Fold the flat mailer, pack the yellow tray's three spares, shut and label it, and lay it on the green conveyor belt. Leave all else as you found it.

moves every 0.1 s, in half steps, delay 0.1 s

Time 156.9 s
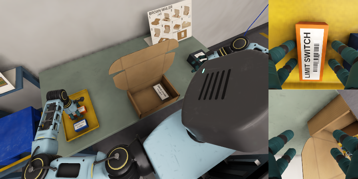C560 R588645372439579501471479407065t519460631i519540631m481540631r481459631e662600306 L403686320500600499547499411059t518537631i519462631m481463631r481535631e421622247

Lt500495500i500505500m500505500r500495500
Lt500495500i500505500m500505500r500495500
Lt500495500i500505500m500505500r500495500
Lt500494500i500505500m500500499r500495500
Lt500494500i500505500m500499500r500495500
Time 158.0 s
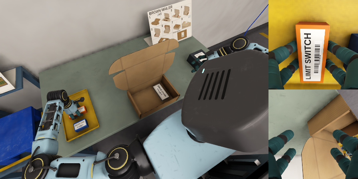C560 R588645372439579501471479407065t519460631i519540631m481540631r481459631e662600306 L403686320500600500546500411039t518526631i519471631m481471631r481526631e421622246

L519416499500508500500t500478492
L551402495500522500500
L590412494500542500500
L625430491500558500500e498478484
L648446489500570500500e499486496
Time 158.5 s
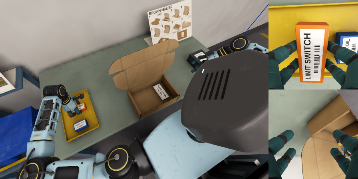C560 R588645372439579501471479407065t519460631i519540631m481540631r481459631e662600306 L410671320500600500537500407038t518525630i519471631m481471631r481525630e421619244

L661456489499576498500e499492508
L665460489497578500500e498498524
L666462490498578497500e499500546
L668464496498576497500
L669470508498574497500
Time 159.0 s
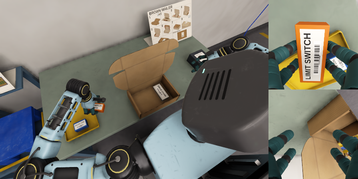C560 R588645372439579501471479407065t519460631i519540631m481540631r481459631e662600306 L442661319499600501485500401038t518525630i519471631m481471631r481525630e421617246

L670476527499568498500
L669484548499560498500e531512655
L668490561499554498500e548496665
L665494568499550498500e568470665
L665496570500548497500e587466657
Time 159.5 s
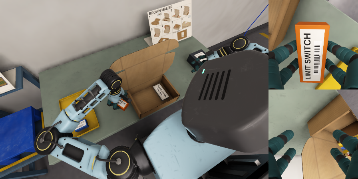C560 R588645372439579501471479407065t519460631i519540631m481540631r481459631e662600306 L477657326499600500441499419038t518525630i519471631m481471631r481525630e425619273

L665496570500546497500
L664498569502546499500
L661500568502546499500
L637522559503540498500
L595558539503528498500
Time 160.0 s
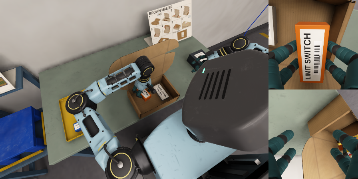C560 R588645372439579501471479407065t519460631i519540631m481540631r481459631e662600306 L508656340499600498420498441038t518525630i519471631m481471631r481525630e447614304

L554590520502516496500
L522608506e517544503
L507610500
L502602496
L502584496
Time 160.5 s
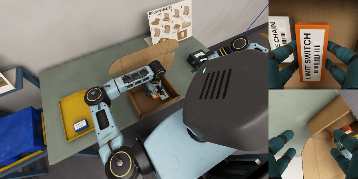C560 R588645372439579501471479407065t519460631i519540631m481540631r481459631e662600306 L524674347499600498411499454038t518525630i519471631m481471631r481525630e457621310

L500566497e503542490
L499544496
hold
hold
hold
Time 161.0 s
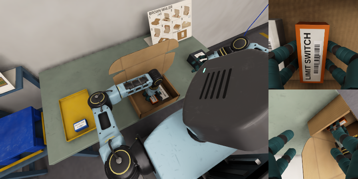C560 R588645372439579501471479407065t519460631i519540631m481540631r481459631e662600306 L524687347500600499411500455038t518525630i519471631m481471631r481525630e458628308

hold
L499504498t500489497i500520494m500519495r500482494
Lt500499500i500499500m500499500r500499500
L499502498t500502500i500498500m500498500r500502500
Lt500504500i500496500m500496500r500504500
Lt500511500i500491500m500490500r500512500
Lt500522500i500480500m500479500r500523500
Lt500517500i500485500m500486500r500518500
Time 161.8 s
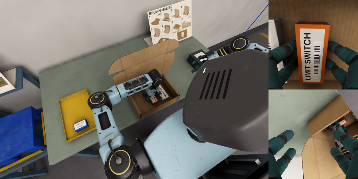C560 R588645372439579501471479407065t519460631i519540631m481540631r481459631e662600306 L524687347500600499411500454048t518531630i519466631m481466631r481530631e458628308

Lt500510500i500491500r500511500
Lm500497500
Li500498500m500498500
hold
L500498497
L500476497
